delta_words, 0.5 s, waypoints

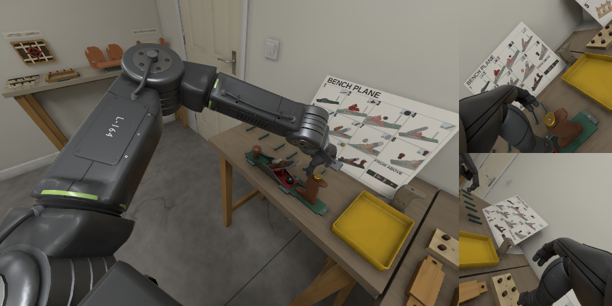R 528 332 65, 11 91 41, 25 -42 87, 52, tips 11 7 104, 18 72 105, 3 72 105, -8 31 50, -17 32 45. L 245 370 344, 4 100 4, -83 6 -55, 56, tips 13 -5 105, 20 -74 105, 5 -74 105, -9 -34 55, -18 -33 50. Base. Camera 1373, 0 67 74, 100 0 0

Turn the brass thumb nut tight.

R left 1 up 1 tipaway 0 close 1t500500500r500500500l501500500 L left 122 up 49 near 16 tipaway 6 ccw 4 tipright 7 open 3t500501500i500499500m500499500l500500499 B500500500
